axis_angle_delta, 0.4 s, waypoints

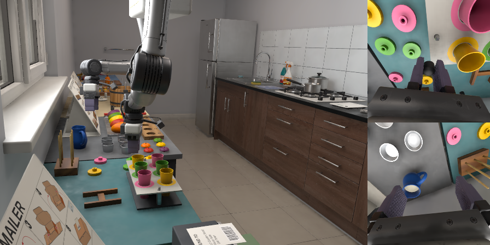R 244 -184 984, 1 15 -99, 18 97 15, 94. L 101 90 880, 1 0 -100, 28 96 0, 21. Base. Camera 265 1199 1262, -30 -92 -24, -95 30 4

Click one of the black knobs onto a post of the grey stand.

right position: 0.0 0.1 0.0
left position: -4.0 1.9 -0.5; rotation: 0.06 0.09 -0.99 4.0; gripper: 1.1
base: 0.0 0.0 0.0
